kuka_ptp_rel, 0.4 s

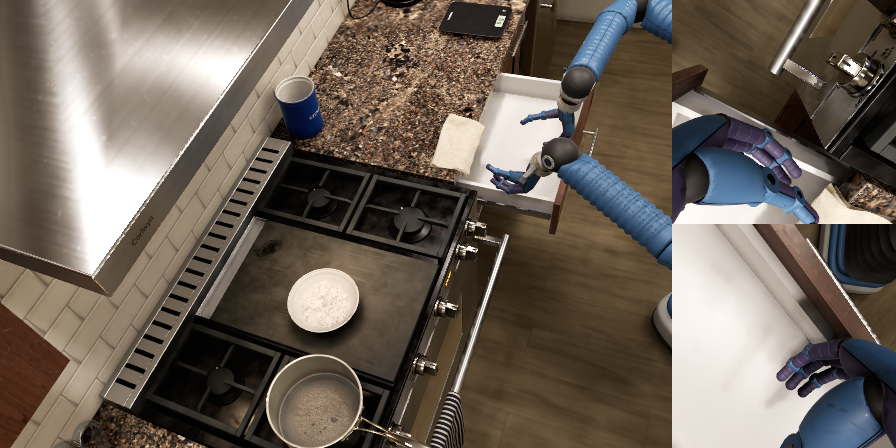R joints 53 86 -35 126 80 -92 -101, 581 -566 860, 60 -46 -66, -46 47 -75, 94, tips 15 -13 141, 23 95 142, 6 96 142, -11 96 137. L joints 103 -3 -85 73 -97 61 21, 807 -425 950, 48 -82 -31, 23 -22 95, 31, tips 15 -19 144, 23 -64 142, 6 -64 142, -11 -65 137. Torso joints 207. Camera 1418 565 2310, -9 -61 -79, -92 36 -17

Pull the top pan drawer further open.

R: PTP_REL {A1 -0.23, A2 0.50, A3 0.06, A4 2.09, A5 0.27, A6 0.07, A7 1.82}
R: GRIP(94.4)
R: SET_middle({middle_x 0.5, middle_y -0.3, middle_z 0.9})
L: GRIP(30.8)
